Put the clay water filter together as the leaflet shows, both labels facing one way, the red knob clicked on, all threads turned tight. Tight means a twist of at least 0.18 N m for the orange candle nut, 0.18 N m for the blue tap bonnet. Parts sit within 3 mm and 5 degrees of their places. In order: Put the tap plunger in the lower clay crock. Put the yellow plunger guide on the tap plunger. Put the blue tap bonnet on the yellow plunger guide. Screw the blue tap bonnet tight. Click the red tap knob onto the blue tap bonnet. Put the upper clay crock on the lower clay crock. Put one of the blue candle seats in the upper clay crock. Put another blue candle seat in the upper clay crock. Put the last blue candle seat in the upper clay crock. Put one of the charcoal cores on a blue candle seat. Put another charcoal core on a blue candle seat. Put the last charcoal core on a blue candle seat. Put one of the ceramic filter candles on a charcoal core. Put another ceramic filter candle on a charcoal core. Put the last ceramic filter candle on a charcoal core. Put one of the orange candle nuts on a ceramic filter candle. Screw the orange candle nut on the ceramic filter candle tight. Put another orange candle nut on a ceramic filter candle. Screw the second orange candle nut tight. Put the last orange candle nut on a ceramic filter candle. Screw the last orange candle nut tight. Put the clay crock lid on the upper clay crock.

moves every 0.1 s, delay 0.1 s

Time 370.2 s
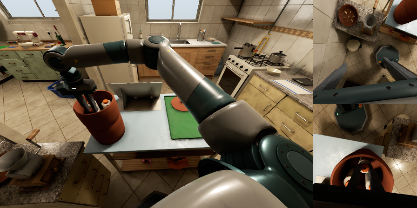C543 R414600343500600500400500503025e498531357 L354548235500600500586500551128e369494152 E469543

R501499499500575500500
R501499499500574500500
R501499499501574500500
R501499499501575500500e497488495
R501499499500575500500
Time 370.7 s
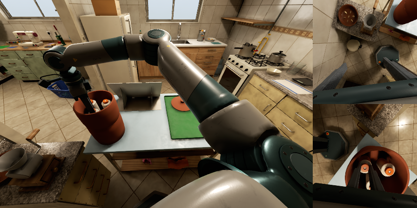C543 R414600343500600500455500589025e498526355 L353548235500600500586500551128e369494152 E469543

R501499499500575500500
R501499499500575500500e497484493
R501499499500575500500
R501499499500575500500
R501499499500574500500
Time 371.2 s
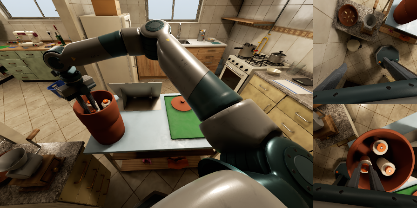C543 R414600343500600500557500582025e498520353 L353548235500600500586500551128e369494152 E469543

R501499499500574500500
R501499499500574500500
R501499499500575500500
R501499499500575500500
R501499499500575500500e494480487
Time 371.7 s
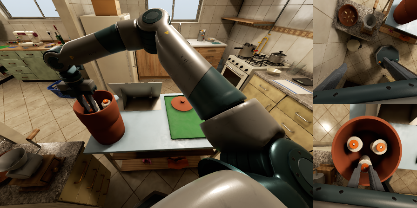C543 R414600343500600500599500489025e497514350 L353548235500600500586500551128e369494152 E469543

R501499499500575500500
R501499499500560500500
R501499499500537500500
hold
hold
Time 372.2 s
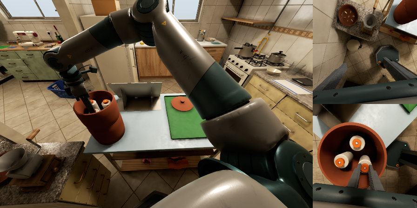C543 R414600343500600500558500418025e496506346 L354548235500600500586500551128e369494152 E469543

hold
hold
R502499499500499500511
hold
hold
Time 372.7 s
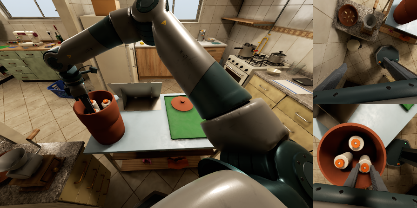C543 R414600343500600500556500417036e495506345 L354548235500600500586500551128e369494152 E469543

R502499500
R502499500500495500500
R502499500500474500500
R502499500500451500500
R502499500500434500500
